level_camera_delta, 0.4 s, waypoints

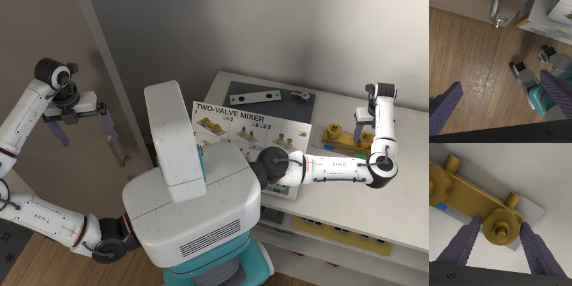R 474 1272 891, 0 100 0, 100 0 0, 64. L -426 893 671, 0 100 0, 100 0 9, 128. Base. Camera 1337, -6 81 58, 100 8 0

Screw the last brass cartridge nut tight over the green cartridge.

R500499501500450500500 L500500499 B500500500
